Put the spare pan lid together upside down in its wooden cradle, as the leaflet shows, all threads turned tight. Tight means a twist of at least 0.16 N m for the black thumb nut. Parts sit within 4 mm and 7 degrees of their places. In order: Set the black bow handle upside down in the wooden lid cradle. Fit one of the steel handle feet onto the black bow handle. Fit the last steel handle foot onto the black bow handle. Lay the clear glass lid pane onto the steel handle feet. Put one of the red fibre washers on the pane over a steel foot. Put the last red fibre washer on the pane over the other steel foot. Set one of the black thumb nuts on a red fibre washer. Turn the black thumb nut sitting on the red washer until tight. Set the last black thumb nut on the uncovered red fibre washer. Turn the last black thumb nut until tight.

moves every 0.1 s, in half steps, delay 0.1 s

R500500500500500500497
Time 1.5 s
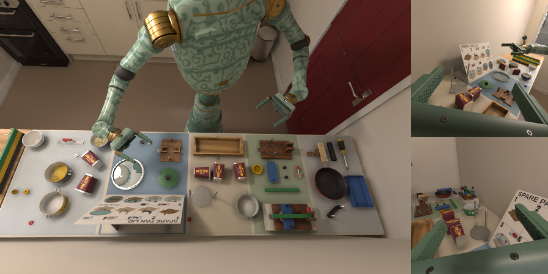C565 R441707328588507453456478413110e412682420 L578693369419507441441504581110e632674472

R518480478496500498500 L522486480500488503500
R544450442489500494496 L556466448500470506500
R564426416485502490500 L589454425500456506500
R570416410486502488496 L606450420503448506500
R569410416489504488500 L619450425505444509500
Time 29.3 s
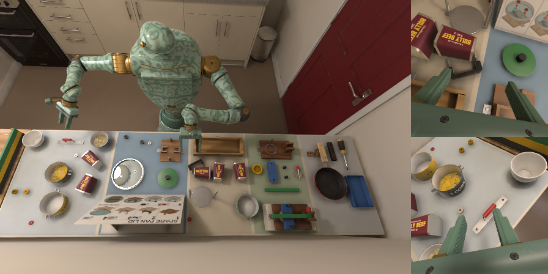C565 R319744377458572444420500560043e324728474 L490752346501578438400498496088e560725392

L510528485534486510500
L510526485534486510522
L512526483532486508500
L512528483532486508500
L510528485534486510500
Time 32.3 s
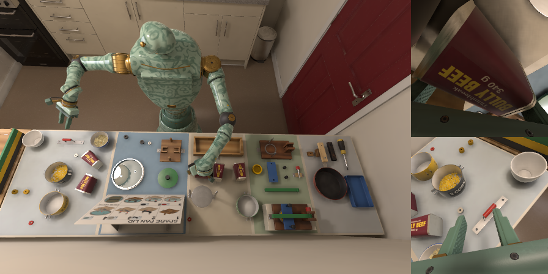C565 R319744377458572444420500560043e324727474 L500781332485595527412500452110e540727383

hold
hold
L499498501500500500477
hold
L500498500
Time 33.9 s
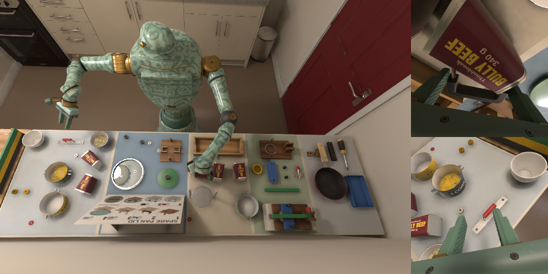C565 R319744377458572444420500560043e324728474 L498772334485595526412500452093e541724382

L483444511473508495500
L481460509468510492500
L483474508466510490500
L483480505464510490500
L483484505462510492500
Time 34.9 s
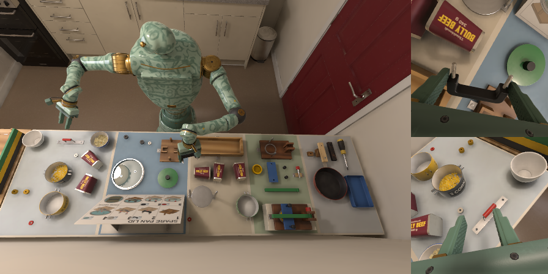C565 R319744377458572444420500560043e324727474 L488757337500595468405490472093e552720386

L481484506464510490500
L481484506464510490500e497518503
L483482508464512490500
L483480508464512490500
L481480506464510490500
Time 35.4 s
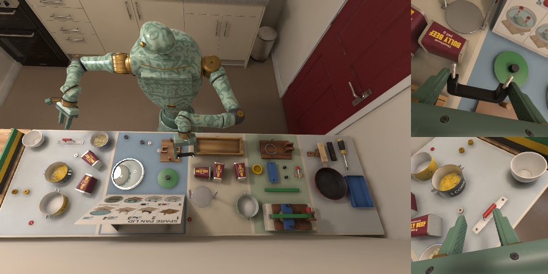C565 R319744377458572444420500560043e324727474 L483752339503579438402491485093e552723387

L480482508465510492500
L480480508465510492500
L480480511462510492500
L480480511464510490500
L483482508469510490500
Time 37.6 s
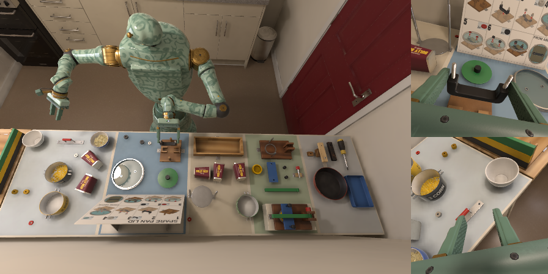C565 R303744391458572444420500560043e308728487 L459745356499540409400500501093e532729400

hold
hold
hold
L498514510497500500500
L499532517493498501500
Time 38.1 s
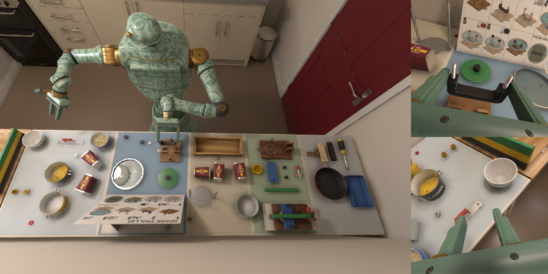C565 R302744391458572444420500560043e307727488 L459745356499541409400500501093e532729401

L499552525489498500500
L499560531486498500500
L498552527489498500500
L499536520493500501500
L501518510497500500500
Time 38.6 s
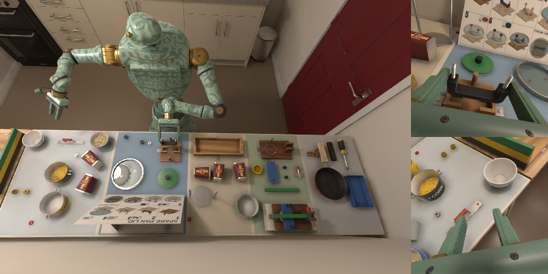C565 R302744391458572444420500560043e307728488 L458757362500532405400500500093e530739404

L501506504
hold
hold
L502514487
L502526476501498501500
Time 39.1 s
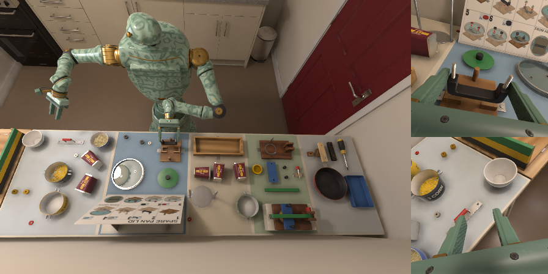C565 R302744391458572444420500560043e307727488 L458759363500531405400500500093e530740405

L502532473503498500500
L501530477e496488493
L502518487
L502506496
hold
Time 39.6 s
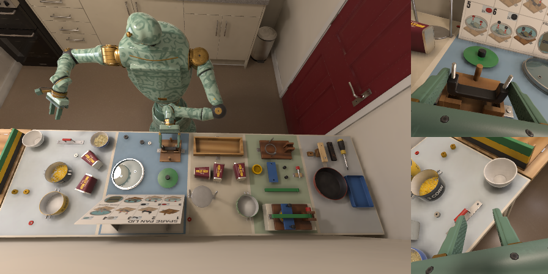C565 R302744391458572444420500560043e307727488 L459767357501532405400500499093e530738404

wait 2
L499502501497500500500
L499506501
L501506501
L501504501
L500504500
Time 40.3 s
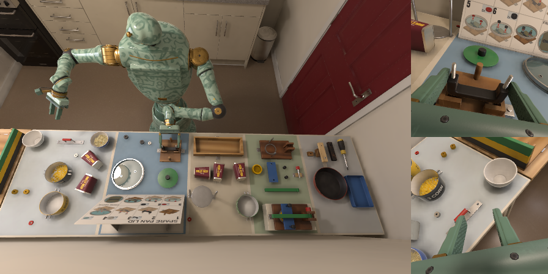C565 R302744391458572444420500560043e307727488 L459768357501531405400500499093e530738404

L500506500
L500510500
L500500500
hold
hold
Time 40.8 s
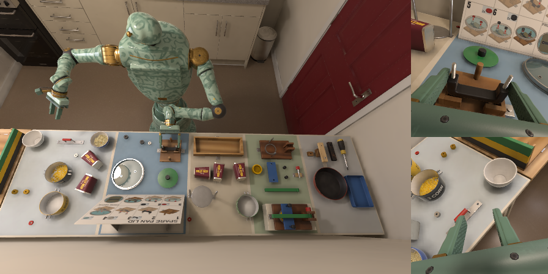C565 R302744391458572444420500560043e307727488 L459768357501530405400499499093e530739404

hold
hold
hold
L501500501
hold
L501502501
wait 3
L500504500
hold
L501502501
L500502503
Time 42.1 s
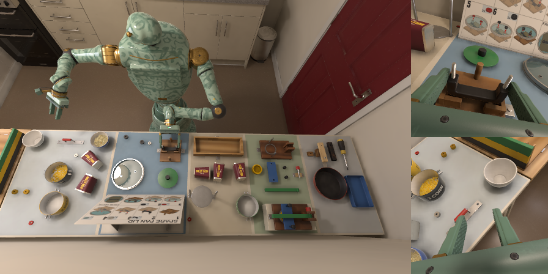C565 R302744391458572444420500560043e307727488 L459768357501530405400499499093e530739404

L501502501
L503502500
L501502499
L500502500
hold
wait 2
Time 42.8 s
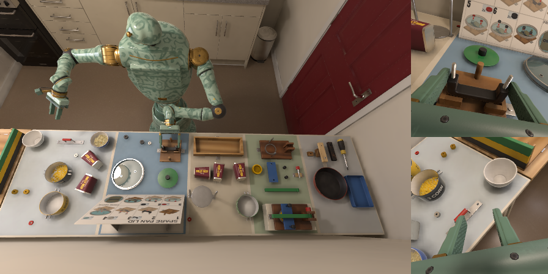C565 R302744391458572444420500560043e307727488 L459768357501531405400500499093e530739404

L499502499
L500502497
L499502496
hold
L499500499500500500500
hold
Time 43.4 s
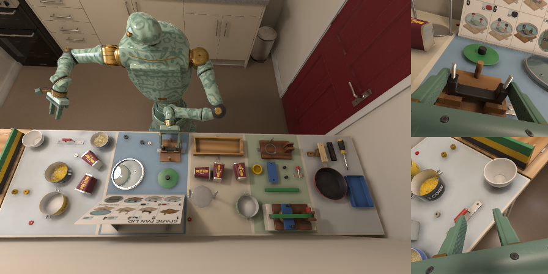C565 R302744391458572444420500560043e307727488 L459769357501532405400500499093e530739404

L500502500501500499500
L500502500
L500504500501502499500
L500504500
L501504501501500499500
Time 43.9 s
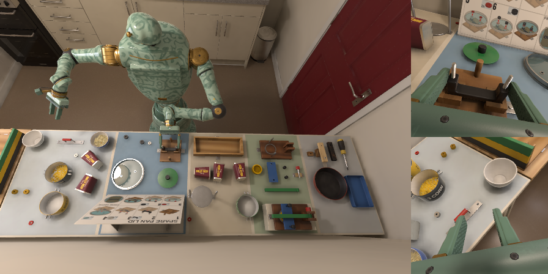C565 R302744391458572444420500560043e307727488 L459770357500533406400501500093e530738404

hold
L499502501501500499500
L499502501
L500502500
L500504500
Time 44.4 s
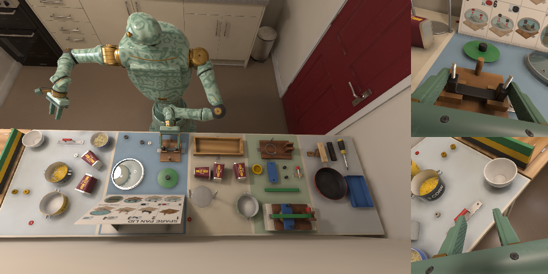C565 R303744391458572444420500560043e307727488 L459771357501534406400502500093e529739404

L500504500500500497500
hold
L501502501501500499500
L501504501501500499500
hold
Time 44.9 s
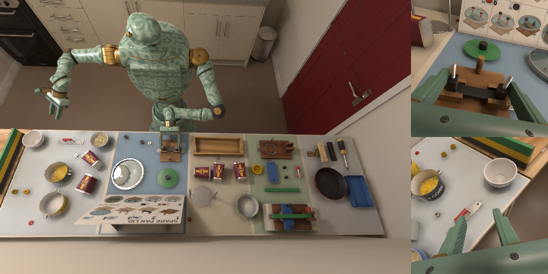C565 R302744391458572444420500560043e307727488 L459772357501535406400503500093e529739404

L499502501
L499504501501500499500
L501506501
hold
hold
hold
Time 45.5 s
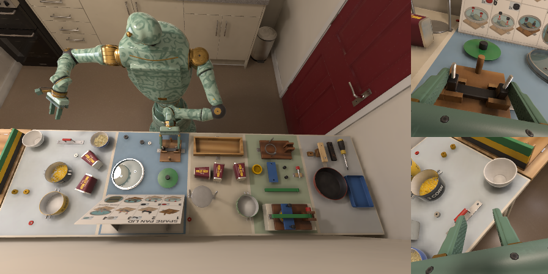C565 R302744391458572444420500560043e307727488 L459772357501534406400503500093e529739404

L500506500501500499500
L500504500
L500504500500500500500
L500500500
hold
hold
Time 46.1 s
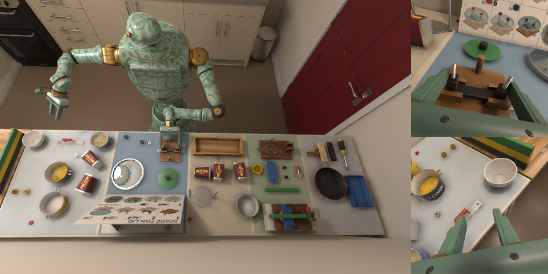C565 R302744391458572444420500560043e307727488 L459772357501534406400503500093e529739404

hold
hold
L500500500500500500517
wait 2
L500498500
hold
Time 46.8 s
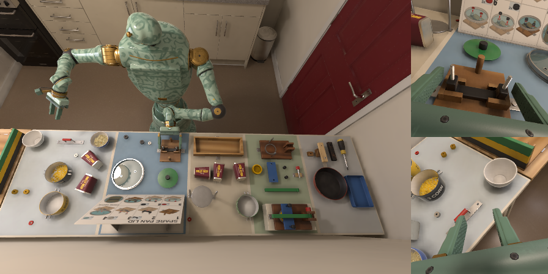C565 R302744391458572444420500560043e307727488 L459772357501534406400503500110e529739404

hold
R509512492500484500500 L500474500
R519526482500466500500 L501450501
R529538476499450501500 L500442503
R538544467493442504500 L503450500503498500500
R543552443483444505500 L516464499504498502500
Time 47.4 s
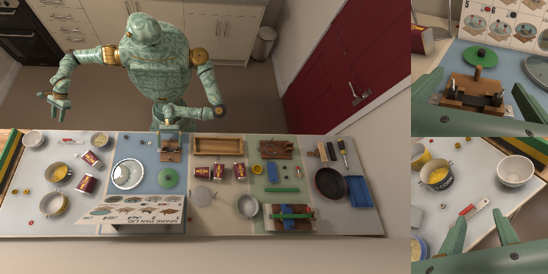C565 R305747388468572439411500546043e309732490 L459766357501534406400503500110e530737404

R544556421473454506500 L535478500506498500460
R543558394470468506500 L569486498510494502460e560466518
R541558380474478502500 L596488498515492502460e582452530
R539554381489478500500 L612488497517492503469e596444544
R535550396507476499500e481486395 L615490497517492503500
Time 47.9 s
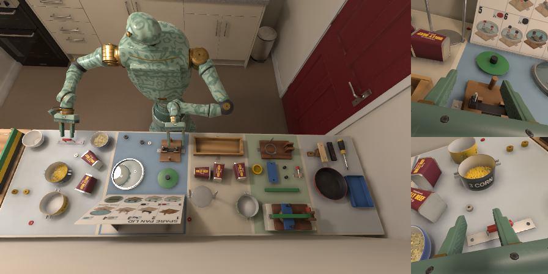C565 R317764365494556418400500507043e312742482 L472758357504541409400502496065e542730407

R526544429524468502500e475454400 L616488498518490502500
R518538458534464504500e479446413 L616488498520490503500
R510530485532468505500 L615488500518492505500
R506524497525476504500 L615488500517492503500
R504514502 L617488500518490502500
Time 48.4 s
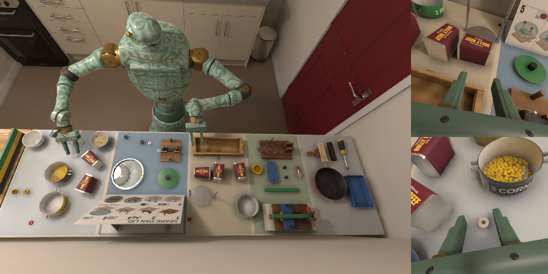C565 R322775349513571431402499481043e308734459 L502755356509556418401500489040e565716426

R501504501506496500500 L615488500518490502500
L613488498517492503500
R499498501500500500500 L609490499517492503500
L588490500513494502500
L558492501508496500500
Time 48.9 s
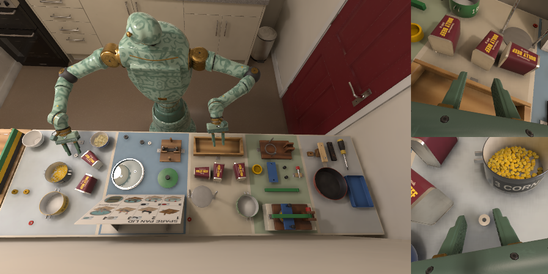C565 R323777349517576437403500475043e308733456 L533752356513569429402500481040e576708447

L530496500
L511498500
hold
hold
hold
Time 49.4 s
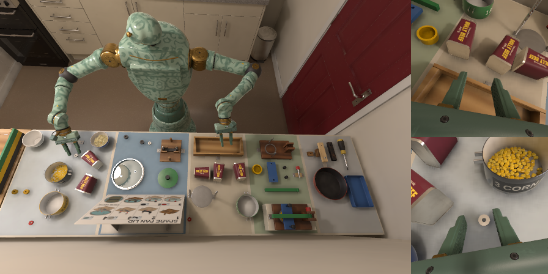C565 R323777349516576437403500475043e308733456 L541751356514571431402500480040e577706451

L499500501501500501500
R503500500
R506500497
R507498496
R506498495
R504498496
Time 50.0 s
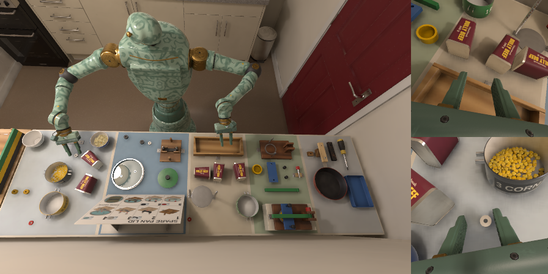C565 R324777348516576437403500475043e308734455 L541752356514572432402500480040e577706451

hold
hold
R499502501500500500490
R493510498
R487518498
